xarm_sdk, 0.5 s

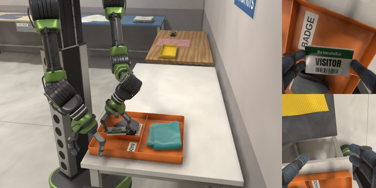R 544 -437 169, 0 1 -100, -90 -44 0, 74, tips 0 -46 146, 12 45 147, -12 45 147. L 446 -183 94, 0 0 -100, -74 -67 0, 80, tips 0 48 145, 12 -50 146, -12 -50 146. Base. Camera 1167 -934 762, -55 72 -43, 79 61 0
right.set_servo_cartesian([543.9, -437.2, 169.4, -179.7, 0.2, -64.1])
right.set_gripper_position(500)
right.move_thumb(0.0, -46.2, 145.8)
right.move_index(11.5, 44.9, 146.6)
right.move_middle(-11.5, 45.2, 146.9)
left.set_servo_cartesian([445.9, -182.8, 93.9, -179.9, -0.1, -47.9])
left.set_gripper_position(540)
left.move_thumb(0.0, 47.7, 145.3)
left.move_index(11.5, -49.6, 146.3)
left.move_middle(-11.5, -49.6, 146.4)
base.move(0.0, 0.0, 0.0)

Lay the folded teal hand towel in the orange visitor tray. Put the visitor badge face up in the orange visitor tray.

right.set_servo_cartesian([533.1, -454.8, 170.3, -180.1, -0.1, -65.6])
right.set_gripper_position(503)
right.move_thumb(0.0, -46.5, 145.8)
right.move_index(11.5, 45.2, 146.6)
right.move_middle(-11.5, 45.5, 146.9)
left.set_servo_cartesian([454.6, -204.2, 69.0, -180.1, -0.2, -48.8])
left.set_gripper_position(443)
left.move_thumb(0.0, 27.4, 143.3)
left.move_index(11.5, -31.3, 145.4)
left.move_middle(-11.5, -30.3, 145.4)
base.move(0.1, 0.0, 0.0)
